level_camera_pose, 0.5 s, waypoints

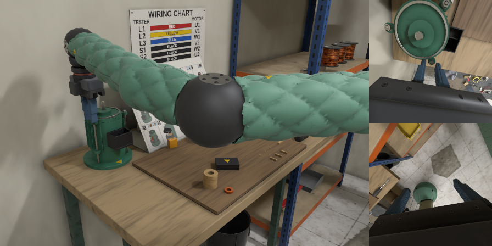R 900 163 1299, 0 100 0, 96 0 29, 110. L -275 322 828, 1 100 0, 71 -1 -70, 23. Base. Camera 1296, 0 38 93, 100 0 0
R725541575500600500596500529110 L431581457501600500571499430023 B500500500

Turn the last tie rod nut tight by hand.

L433581457500600500598500521016
